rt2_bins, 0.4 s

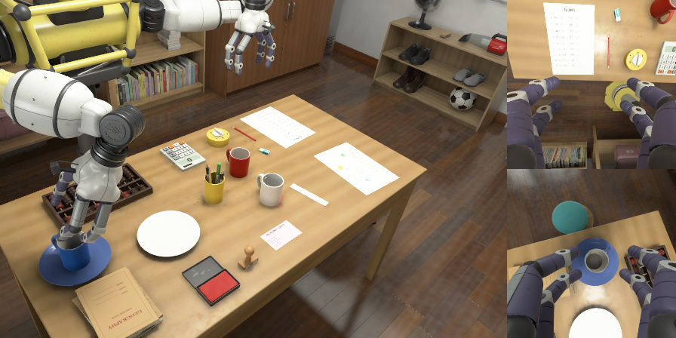R 817 -415 178, -20 -43 -88, -95 30 7, 104, tips 29 -36 235, 29 93 234, -29 81 235, -29 -36 235. L 477 553 272, 5 -6 -100, 0 -100 6, 149, tips 29 91 235, 29 -83 235, -29 -83 235, -29 83 235. Camera 1669 -660 1020, -53 59 -61, 69 72 9

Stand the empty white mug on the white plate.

0 110 114 143 149 117 127 123 128 128 128 128 128 128 128 128 128 128 128 128 190 88 114 121 122 128 106 128 119 128 128 140 128 128 140 128 128 116 128
